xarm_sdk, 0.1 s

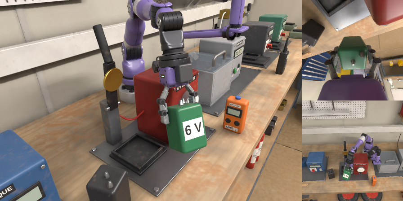R 254 390 1017, 15 23 -96, -92 40 -5, 66. Camera 612 613 1287, -67 -57 -48, -63 77 -4
arm.set_servo_cartesian([254.4, 390.3, 1017.2, -177.2, 15.7, -112.7])
arm.set_gripper_position(681)

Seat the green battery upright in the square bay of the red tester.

arm.set_servo_cartesian([266.9, 373.9, 1020.2, -170.2, 12.4, -94.0])
arm.set_gripper_position(580)
